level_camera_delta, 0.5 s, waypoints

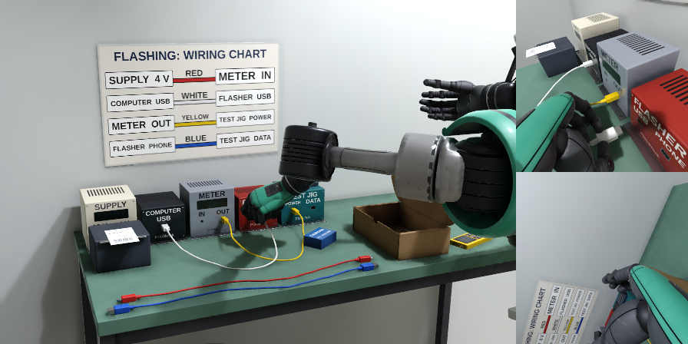R 385 150 1343, -95 -11 29, 22 39 89, 96, tips 15 -12 123, 21 106 124, 4 106 125, -13 107 122, -28 104 102. L 2 480 1401, -15 88 44, 97 3 26, 4, tips 17 -33 107, 18 -59 109, 7 -45 63, -10 -42 56, -22 -41 51. Base. Camera 527, 0 25 97, 100 0 0

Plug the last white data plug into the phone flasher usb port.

R500500500500500500500 L487513523500496500496t504476483i506525480m500501501r500500500l501501501 B500500500
